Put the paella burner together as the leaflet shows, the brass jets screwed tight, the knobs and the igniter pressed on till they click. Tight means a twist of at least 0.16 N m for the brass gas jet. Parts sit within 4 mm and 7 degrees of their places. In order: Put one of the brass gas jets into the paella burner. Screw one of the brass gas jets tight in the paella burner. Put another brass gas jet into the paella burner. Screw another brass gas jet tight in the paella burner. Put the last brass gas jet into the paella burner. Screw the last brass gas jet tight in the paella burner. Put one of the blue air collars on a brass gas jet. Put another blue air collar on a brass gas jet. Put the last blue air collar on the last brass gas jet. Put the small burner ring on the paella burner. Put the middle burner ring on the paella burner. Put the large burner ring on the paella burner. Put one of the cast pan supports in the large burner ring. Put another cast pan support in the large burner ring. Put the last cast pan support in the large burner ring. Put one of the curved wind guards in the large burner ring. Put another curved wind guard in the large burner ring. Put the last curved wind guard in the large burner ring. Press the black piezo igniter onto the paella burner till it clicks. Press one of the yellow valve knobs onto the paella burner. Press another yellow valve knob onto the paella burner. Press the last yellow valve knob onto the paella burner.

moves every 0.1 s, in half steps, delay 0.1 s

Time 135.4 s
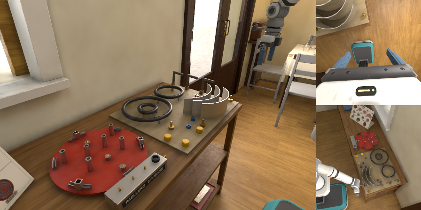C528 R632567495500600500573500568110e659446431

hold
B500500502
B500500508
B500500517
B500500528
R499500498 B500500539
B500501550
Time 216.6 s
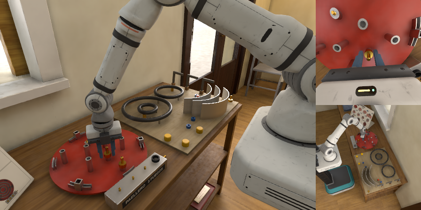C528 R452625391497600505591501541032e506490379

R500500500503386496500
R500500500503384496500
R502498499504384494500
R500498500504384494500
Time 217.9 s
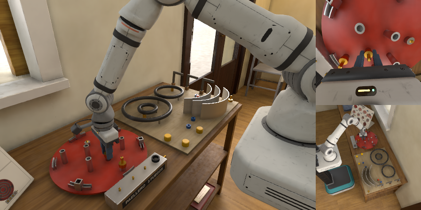C528 R453625391497600504435495576025e506490379

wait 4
R500502500
hold
hold
R500502500499544503500
R500502500497588504500
R500502500498610505500
R500502500498612505500
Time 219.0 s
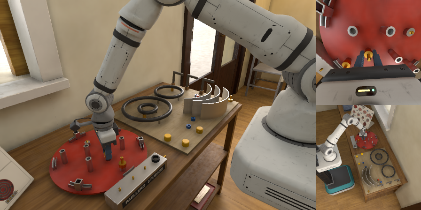C528 R453625391497600504460495592025e506490379

R500502500498612505500
R500502500498612505500
R500502500496612506500
R500502500496612506500
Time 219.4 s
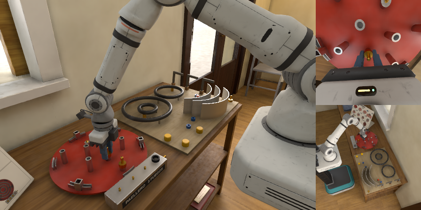C528 R453625391497600505537496593025e506490379

R500502500496612506500
R500502500496612506500
R499502498496612506500
R499502498496608506500
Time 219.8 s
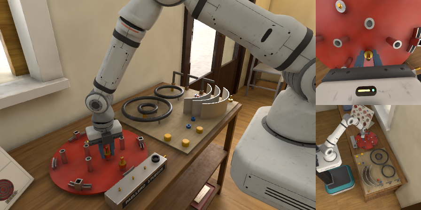C528 R453625391497600505593501538025e506490379

R499500498496594506500
R497500499498574505500
R497500499500542504500
R497500499500516504500
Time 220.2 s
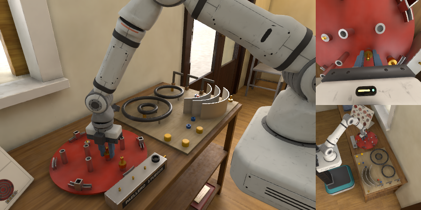C528 R453625391498600504596503472025e506491379

hold
hold
R497500499500540504500
R497500499498578505500
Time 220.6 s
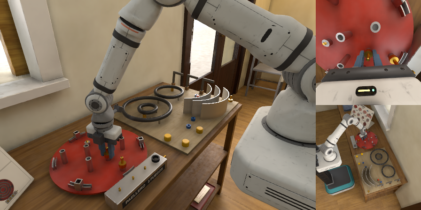C528 R453625391498600505594504465025e506491379

R497500499499598507500
R498500501499598507500
R501500502498588505500
R501500502497572504500
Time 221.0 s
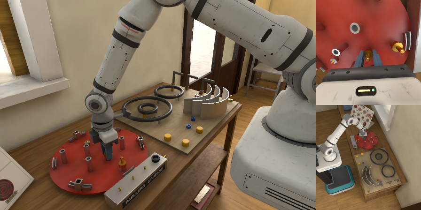C528 R452625391497600505556506418025e506491379

R500500500500544504500
hold
hold
R501500502502502499500
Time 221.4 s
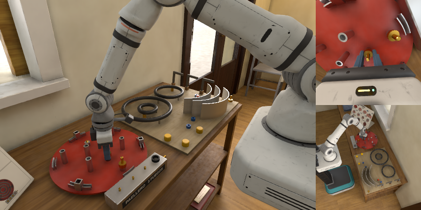C528 R452625391497600504526505404025e506490379

hold
hold
R500500500501502502515
hold
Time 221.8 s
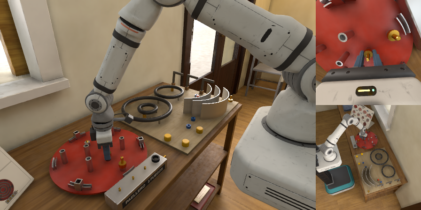C528 R452625391497600504526504403025e506491379

hold
hold
hold
hold
hold
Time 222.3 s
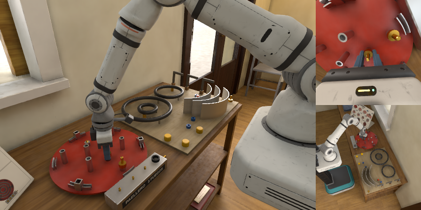C528 R452625391497600504525504403029e506490379

hold
hold
hold
R500476500
R501448502
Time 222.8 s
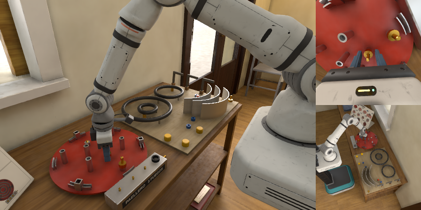C528 R452626391497600504525505403040e506490379

R504422505
R511414508
R525424519499498498500
R543446533499494498500
